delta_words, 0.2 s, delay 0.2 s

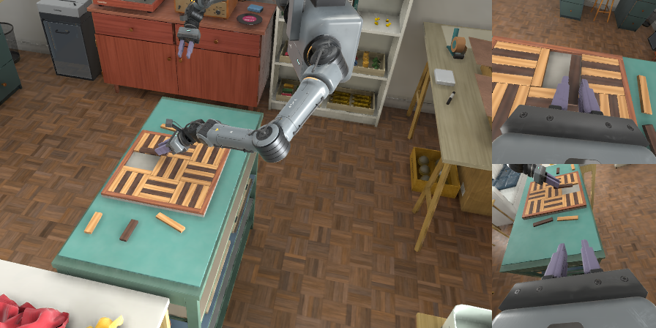R -245 1017 1862, -18 57 -80, -98 0 22, 29. L -291 1148 1351, -76 61 21, 27 0 96, 22. Base. Camera 1234, 2 67 74, 100 -4 0

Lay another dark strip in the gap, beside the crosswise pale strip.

R right 0 L left 28 down 17 near 48 ccw 2 tipright 1 close 6 B500500500
